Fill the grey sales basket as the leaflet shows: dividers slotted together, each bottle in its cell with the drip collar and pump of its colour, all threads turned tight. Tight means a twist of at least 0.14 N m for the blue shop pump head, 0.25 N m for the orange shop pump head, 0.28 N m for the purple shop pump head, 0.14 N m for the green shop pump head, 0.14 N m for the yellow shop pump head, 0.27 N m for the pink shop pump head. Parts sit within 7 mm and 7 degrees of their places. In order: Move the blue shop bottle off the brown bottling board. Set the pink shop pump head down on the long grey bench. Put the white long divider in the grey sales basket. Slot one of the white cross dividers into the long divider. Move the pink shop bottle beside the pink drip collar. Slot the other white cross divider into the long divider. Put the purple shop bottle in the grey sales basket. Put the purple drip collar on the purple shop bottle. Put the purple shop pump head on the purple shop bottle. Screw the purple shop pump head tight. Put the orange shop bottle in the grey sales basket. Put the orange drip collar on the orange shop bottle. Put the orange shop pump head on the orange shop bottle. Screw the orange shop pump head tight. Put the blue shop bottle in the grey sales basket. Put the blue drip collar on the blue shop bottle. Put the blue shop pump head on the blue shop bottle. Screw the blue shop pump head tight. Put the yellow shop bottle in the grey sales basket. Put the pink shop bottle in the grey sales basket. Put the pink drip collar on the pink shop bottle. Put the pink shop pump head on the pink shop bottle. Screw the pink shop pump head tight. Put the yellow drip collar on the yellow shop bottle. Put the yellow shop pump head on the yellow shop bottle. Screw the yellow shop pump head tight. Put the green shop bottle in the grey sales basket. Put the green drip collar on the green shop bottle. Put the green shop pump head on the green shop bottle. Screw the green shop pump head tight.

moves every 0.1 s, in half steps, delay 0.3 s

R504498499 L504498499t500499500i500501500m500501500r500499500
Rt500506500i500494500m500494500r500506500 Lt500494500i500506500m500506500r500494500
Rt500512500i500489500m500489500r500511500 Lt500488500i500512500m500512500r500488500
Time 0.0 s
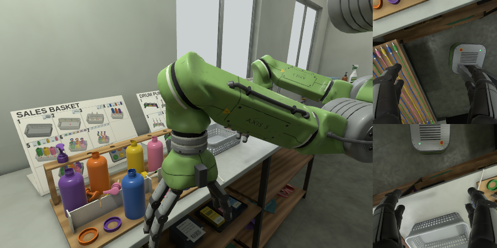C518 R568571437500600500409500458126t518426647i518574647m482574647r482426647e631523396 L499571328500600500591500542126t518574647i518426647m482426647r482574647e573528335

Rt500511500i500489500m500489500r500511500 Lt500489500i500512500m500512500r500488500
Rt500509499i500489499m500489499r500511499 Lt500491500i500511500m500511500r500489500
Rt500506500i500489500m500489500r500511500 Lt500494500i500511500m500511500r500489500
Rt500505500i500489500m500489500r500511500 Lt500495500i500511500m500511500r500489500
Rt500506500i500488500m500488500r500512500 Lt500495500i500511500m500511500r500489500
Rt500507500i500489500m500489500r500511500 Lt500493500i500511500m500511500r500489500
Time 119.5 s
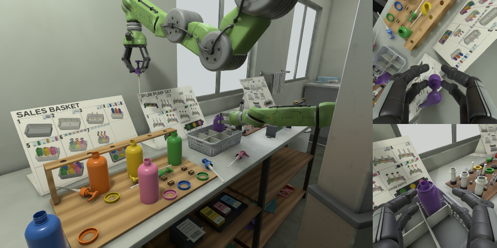C518 R551576504471528592596509527068t518458647i518542647m482542647r482458647e631535407 L450510480499600500400499503022t518519647i518481647m482480647r482520647e501475428

R499504503500500500500 L595498557502460499500
L599496549502460499500
L601496544502460499500r500490497
L604498541500462500500m500510497
L605498538500462500500m500510497
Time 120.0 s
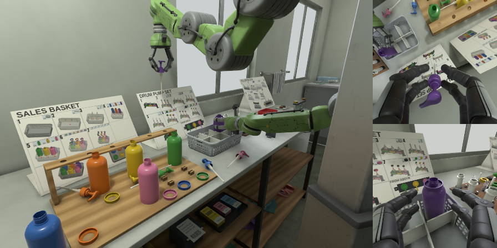C518 R548579506469524592595499532068t518458647i518542647m482542647r482458647e628536409 L475510498500600500406500465022t518519647i518481647m482480647r482520647e513475436

L606498534502460499500m500510496
R502498499 L606500529502460499500r500490496
L608502527499460498500
L605508526499458498500m500510496
L604524522502456499500
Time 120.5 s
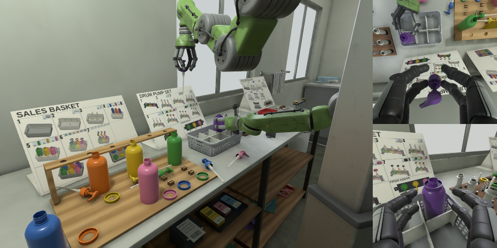C518 R548579506469524592595500532068t518458647i518542647m482542647r482458647e628536409 L504510509499600500426499433022t518519647i518481647m482480647r482520647e527476440

L600540517502458499500r500489497e543534508
Re498498501 L591558510502460499500m500511497e541542502
L580570503502460499500e535550498
L570574500501462497500
Re498500501 L561572499501466497500e526554497
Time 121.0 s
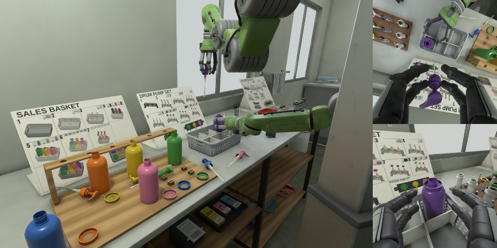C518 R548579506469524592595500532068t518458647i518542647m482542647r482458647e628536409 L532517516499600500457500410022t518519647i518481647m482480646r482520647e539482443

L542558498500476500500
L522542496500488500500r500489496
L509520497r500488496
L501504497502498499500
hold
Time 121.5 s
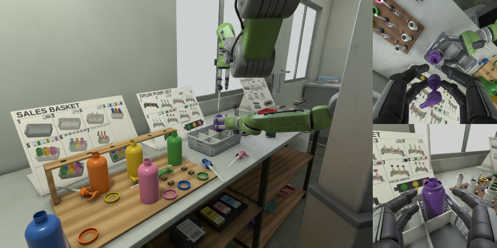C518 R548579506469524592595500532068t518458647i518542647m482542647r482458647e628536409 L548536516499600499485499401022t518519647i518481647m482480647r482520647e546494442

Lm500512497
hold
L501498497m500512496
hold
L499498496r500488496
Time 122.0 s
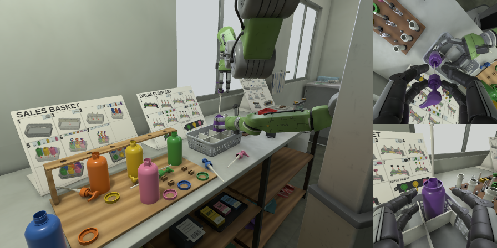C518 R548579506469524592595500532068t518458647i518542647m482542647r482458647e628536409 L548537516500600500486500401022t518519647i518481647m482480647r482520647e546495442

Lm500512496
hold
hold
R495508508 L501502497r500487496
R488516519 L501506497499498498500m500513496
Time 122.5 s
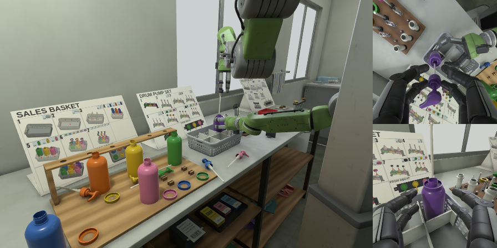C518 R548579506469524592595500532068t518458647i518542647m482542647r482458647e628536409 L548537516500600500486500401022t518519647i518481647m482480647r482520647e546496441

R486512526 L501512497
R488508530 L499516498
R491506529 L501520497
R493506522 L501524497
R495502510501500502500 L501538497
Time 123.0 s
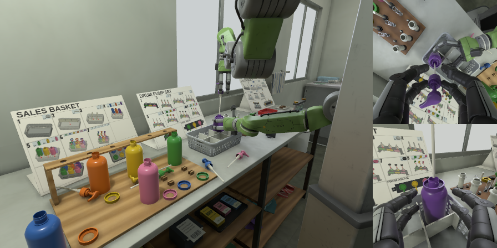C518 R546582511469524592595500532068t518458647i518542647m482542647r482458647e623536414 L548539516501600500487500401022t518519647i518481647m482481647r482520647e545497441

L501558496
L501570496m500513496
L501574496502500499500m500513495r500486496
L501562497
L501548497r500486495
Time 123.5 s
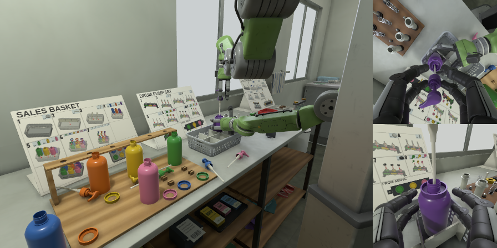C518 R544583516469524592595500532068t518458647i518542647m482542647r482458647e620536416 L548551516501600499487499401022t518519647i518481647m482480647r482520647e545506440

R502498499 L501538497
L501532497
L501526497
L501520497r500486495
Lm500514495
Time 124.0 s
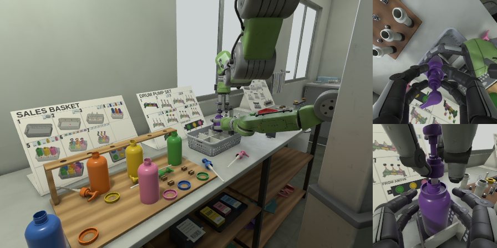C518 R544583516469524592595500532068t518458647i518542647m482542647r482458647e620536416 L548566516501600500487500401022t518519647i518481647m482480647r482519647e545512439

hold
L499498498
hold
L501498497
hold
